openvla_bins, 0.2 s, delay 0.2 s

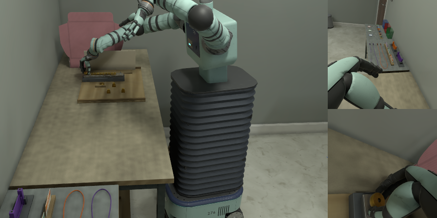R -447 -211 2127, -3 89 45, -79 -30 54, 23, tips 12 20 105, 18 56 105, 3 54 105. L -161 -308 1462, -79 56 25, -23 -65 72, 81, tips 13 10 103, 18 -89 104, 3 -89 105. Base. Camera 860, 2 -89 -46

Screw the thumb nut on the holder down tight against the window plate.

129 128 128 130 61 93 86 128 128 128 128 129 128 128 130 128 128 128 128 128 128 128 255 128 128 128 128 128 128 128 128 128 128 128 128
